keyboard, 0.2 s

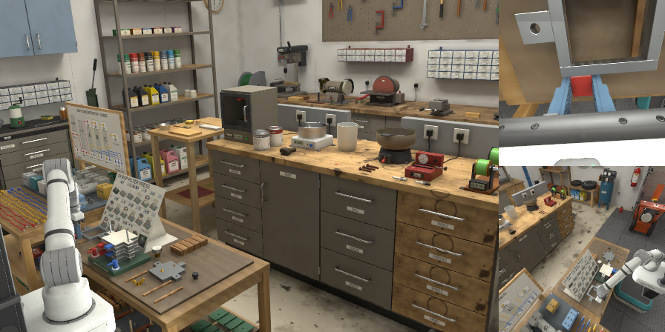R -843 886 1926, -1 100 0, 72 1 -69, 25. Base. Camera 954, -1 29 96, 100 5 0

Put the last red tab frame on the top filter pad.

> d10 r44 s10 x25
